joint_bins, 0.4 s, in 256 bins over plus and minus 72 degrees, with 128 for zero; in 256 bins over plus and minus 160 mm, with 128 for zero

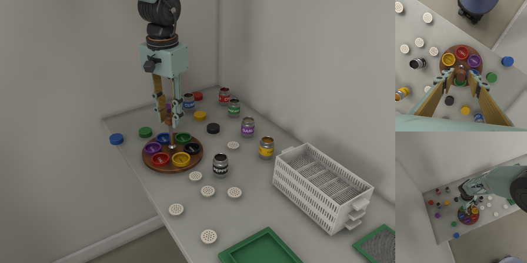R joints -17 41 105 0 34 -7, 754 226 153, 0 0 -100, -40 91 0, 45. Torso joints 166. Camera 406 -578 694, 40 72 -57, 86 -50 -3

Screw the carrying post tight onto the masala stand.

128 128 128 128 128 64 66 128
